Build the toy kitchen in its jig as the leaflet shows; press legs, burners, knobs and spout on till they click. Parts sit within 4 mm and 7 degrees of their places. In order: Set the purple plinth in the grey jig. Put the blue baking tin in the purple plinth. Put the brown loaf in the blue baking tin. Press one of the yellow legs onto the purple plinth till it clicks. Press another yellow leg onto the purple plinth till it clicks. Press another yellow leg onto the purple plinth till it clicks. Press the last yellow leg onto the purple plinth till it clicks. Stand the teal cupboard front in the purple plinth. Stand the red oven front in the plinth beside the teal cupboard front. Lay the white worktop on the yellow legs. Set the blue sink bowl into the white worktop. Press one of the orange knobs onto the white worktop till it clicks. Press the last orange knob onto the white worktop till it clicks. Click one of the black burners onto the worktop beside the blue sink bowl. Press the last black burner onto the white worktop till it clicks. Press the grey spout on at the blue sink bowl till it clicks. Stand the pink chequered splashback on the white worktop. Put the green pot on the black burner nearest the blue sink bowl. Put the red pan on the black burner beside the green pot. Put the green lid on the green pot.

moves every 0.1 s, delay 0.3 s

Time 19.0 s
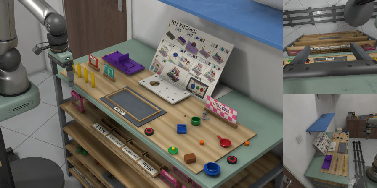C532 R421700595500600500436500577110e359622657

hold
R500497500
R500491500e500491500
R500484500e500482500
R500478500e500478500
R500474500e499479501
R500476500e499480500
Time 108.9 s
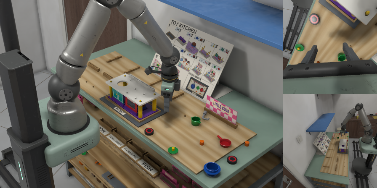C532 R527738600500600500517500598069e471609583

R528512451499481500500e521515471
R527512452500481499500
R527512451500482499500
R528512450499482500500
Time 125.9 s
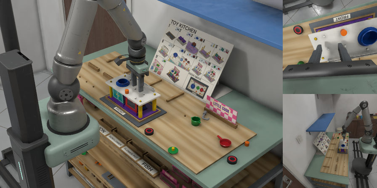C532 R500731625500600500454500589044e461604582

R553510475500519500500e533516493
R553513476500519499500e532518495
R552514476499519499500
R552514476500519499500
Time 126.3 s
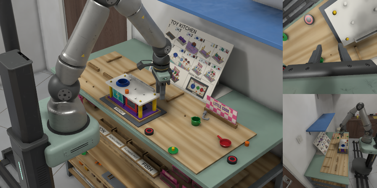C532 R524734614499600500482500598044e475610580

R552514476500519499500
R552514475500519499500
R553515476500518499500
R553515476500518500500
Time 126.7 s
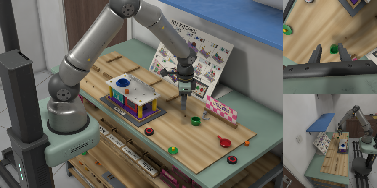C532 R547741603500600500512500599044e489620578

R552514476500519500500
R552514477500519499500
R552515477500519499500
R552515476500519499500e528548492
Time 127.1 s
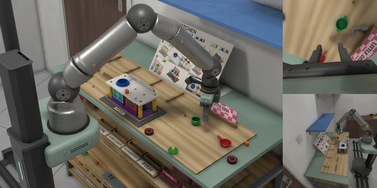C532 R571747592499600500540500592044e503635577

R550514477500518499500e525552491
R545512480500516499500
R534509486500512499500
R522506491500507499500
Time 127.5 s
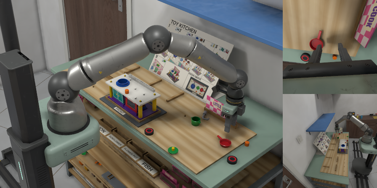C532 R594754582499600500565501576044e516657574

R511503496500503499500
hold
hold
R500500500500500500500
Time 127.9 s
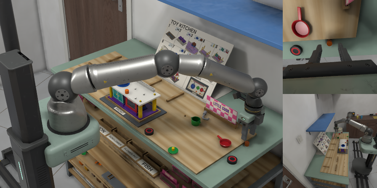C532 R607757576500600500576500565044e521673573

hold
hold
R497509500500500500496
R496518499
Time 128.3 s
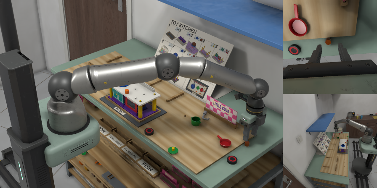C532 R608757576500600500576500565044e521673573

R497521499
R498519499
R499512500
hold
